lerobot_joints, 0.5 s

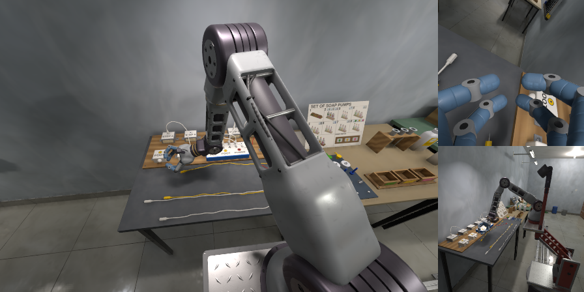R joints -19 55 112 -75 -59 72, 701 385 142, 5 89 -45, 85 20 48, 22, tips 18 -19 131, 18 19 130, -18 13 147, -18 -13 147. Torso joints 517. Base. Head -6 45. Camera 231 182 692, 71 -7 -70, -10 -100 0
{"j1.pos": -18.9, "j2.pos": 54.6, "j3.pos": 111.7, "j4.pos": -75.4, "j5.pos": -59.0, "j6.pos": 72.1, "grip.pos": 18, "thumb_x.pos": 18.4, "thumb_y.pos": -19.1, "thumb_z.pos": 130.8, "index_x.pos": 18.4, "index_y.pos": 19.2, "index_z.pos": 130.4, "middle_x.pos": -18.4, "middle_y.pos": 13.2, "middle_z.pos": 146.9, "ring_x.pos": -18.4, "ring_y.pos": -13.2, "ring_z.pos": 146.6, "t1.pos": 517.3, "forward.pos": 0.0, "left.pos": 0.0, "turn_left.pos": 0.0, "pan.pos": -5.7, "tilt.pos": 44.7}

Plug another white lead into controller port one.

{"j1.pos": -29.0, "j2.pos": 56.9, "j3.pos": 117.3, "j4.pos": -63.2, "j5.pos": -58.9, "j6.pos": 85.7, "grip.pos": 18, "thumb_x.pos": 18.4, "thumb_y.pos": -19.3, "thumb_z.pos": 130.8, "index_x.pos": 18.4, "index_y.pos": 19.6, "index_z.pos": 130.5, "middle_x.pos": -18.4, "middle_y.pos": 13.1, "middle_z.pos": 147.0, "ring_x.pos": -18.4, "ring_y.pos": -13.4, "ring_z.pos": 146.7, "t1.pos": 517.3, "forward.pos": 0.0, "left.pos": 0.1, "turn_left.pos": 0.0, "pan.pos": -5.8, "tilt.pos": 44.7}
